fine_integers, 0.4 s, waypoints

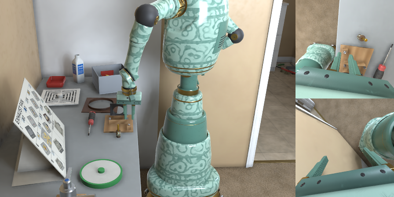R 12 -276 799, -29 -20 -94, -1 98 -21, 110. L 110 521 857, 1 -1 -100, 91 40 0, 23. Base. Camera -556 1741 1579, 39 -82 -41, -90 -43 2
1217,-27608,79918,-333,-28313,3016,11000,11018,52139,85711,17081,26224,-67,2322,0,0,0

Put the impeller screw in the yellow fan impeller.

1193,-27617,79906,-332,-28314,3017,11000,11030,52105,85120,17094,26230,-49,2322,-1,-23,3
